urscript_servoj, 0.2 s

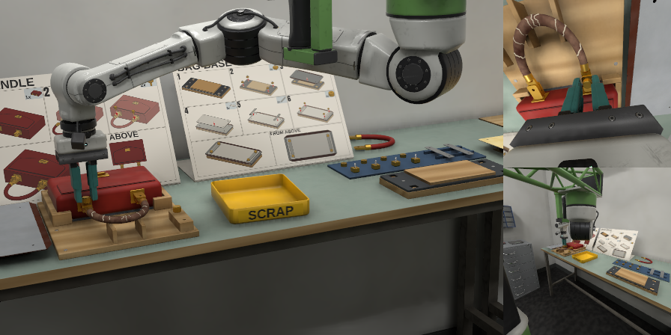R joints -26 100 -108 69 106 -77 103, 736 520 63, 0 0 -100, 19 98 0, 20. Torso joints 293. Base. Camera -758 1048 563, 82 -50 -28, -53 -85 -4
servoj([-0.4566, 1.7398, -1.8894, 1.2007, 1.8528, -1.3413, 1.7896])
rq_move(201)
set_torso([0.293])
set_base([0.000, 0.000, 0.0000])

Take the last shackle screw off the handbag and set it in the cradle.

servoj([-0.4620, 1.7484, -1.9133, 1.1991, 1.8712, -1.3229, 2.2648])
set_base([0.000, 0.000, 0.0001])
